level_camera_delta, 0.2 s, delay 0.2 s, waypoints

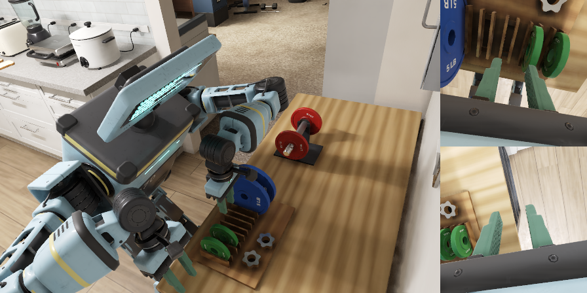R -160 643 365, 31 93 -19, -52 0 -86, 32. L -72 712 629, 0 100 0, -50 0 -87, 32. Base. Camera 884, -8 62 78, 99 13 0

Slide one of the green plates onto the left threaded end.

R500500500 L479537476499500500500 B500500500
